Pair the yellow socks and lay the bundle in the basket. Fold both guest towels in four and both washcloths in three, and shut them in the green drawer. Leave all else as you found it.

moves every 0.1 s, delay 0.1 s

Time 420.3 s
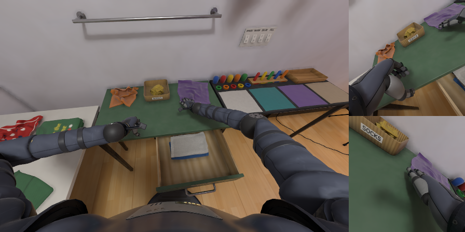C552 R519670392487598516485483597029t555604574i527643597m505654601r482646597l461622586e570589304 L447639330513599509515507401042t515481625i521425626m504424625r488424621l473422609e372577269 E500552

R500501499
R499501497m499498502
R498501493m499499501r500498501
R497501486m499498501
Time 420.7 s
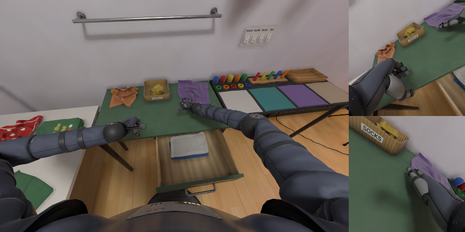C552 R519670391487598516485483597030t555604574i527643597m504654601r482645597l461622586e571589303 L447639330513599509515507401042t515481625i521425626m504424625r488424621l473422609e373577269 E500552

R496501480m500498502
R494501476m500497503
R493501473e515503493
R492501472r500499502
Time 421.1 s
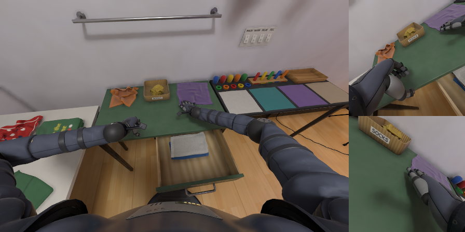C552 R516670382487598516485482597029t555604574i527643597m504654601r483645597l461622586e577591300 L447639330513599509515507401042t515481625i521425626m504424625r488424621l473422609e372577269 E500552

R492501472
R492501471m501498503
R493501471m501498503r500499501
R493501471
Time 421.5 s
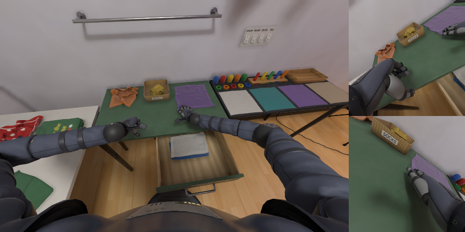C552 R513670368487598516485482597029t555604574i527643597m504654602r482645597l461622586e584595295 L447639330513599509515507401042t515481625i521425626m504424625r488424621l473422609e372577269 E500552

R492502472e508504493
R492502472e507504494
R493502471m500497503e506505493
R493501471
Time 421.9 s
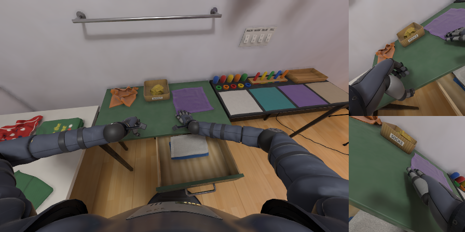C552 R510670358487598516485482597029t555604574i527643597m504654602r482645597l461622586e587596293 L447639330513599509515507401042t515481625i521425626m504424625r488424621l473422609e373577269 E500552

R493501472
R493502474
R494502478
R495501484
